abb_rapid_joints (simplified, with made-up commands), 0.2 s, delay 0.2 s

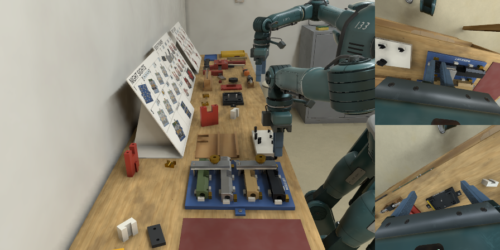R joints 116 72 -118 117 -85 83 -129, 391 -330 123, 0 0 -100, 15 99 0, 110. L joints 94 59 -106 130 -98 85 -101, 336 233 61, -2 10 -99, -13 99 11, 14. Torso joints 411. Base. Camera 387 1065 510, 22 -89 -41, -98 -21 -6
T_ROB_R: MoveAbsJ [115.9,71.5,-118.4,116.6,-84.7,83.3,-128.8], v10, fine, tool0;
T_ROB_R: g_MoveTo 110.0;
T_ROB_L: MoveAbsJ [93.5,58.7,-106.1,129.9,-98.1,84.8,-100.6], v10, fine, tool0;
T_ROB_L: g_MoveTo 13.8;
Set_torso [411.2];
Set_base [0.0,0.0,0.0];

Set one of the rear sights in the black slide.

T_ROB_L: MoveAbsJ [93.0,58.4,-106.4,129.6,-98.7,84.4,-100.6], v20, fine, tool0;
T_ROB_L: g_MoveTo 0.1;
Set_base [-0.1,0.2,0.0];
